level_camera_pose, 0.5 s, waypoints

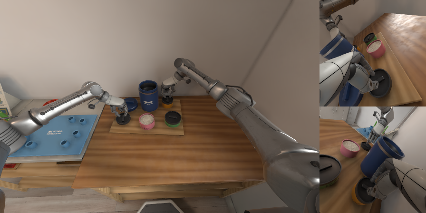R 55 529 627, 0 100 0, -100 0 -6, 9, tips 16 33 134, 17 68 135, 7 47 80, -11 44 72. L -240 564 483, 0 100 0, -99 0 -17, 9, tips 16 -33 134, 16 -68 135, 7 -47 80, -11 -44 72. Base. Camera 630, 0 71 70, 100 0 0
R514632407500600500400500494009t500500500i500500500m500500500r500500500 L440641371500600500401500483009t500500500i500500500m500500500r500500500 B500500500

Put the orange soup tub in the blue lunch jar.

R514639407500600500401500489008t500502500i500499500 Li500499500
